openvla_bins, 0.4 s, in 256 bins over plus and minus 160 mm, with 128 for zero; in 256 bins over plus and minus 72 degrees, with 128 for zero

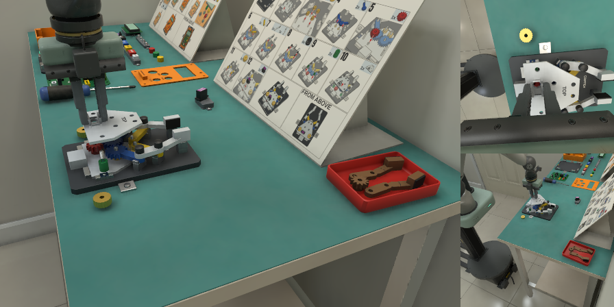R -218 -63 635, -3 85 53, 91 -20 37, 18. Camera 363, 3 -85 -52

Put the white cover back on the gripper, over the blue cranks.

128 134 118 128 128 128 0
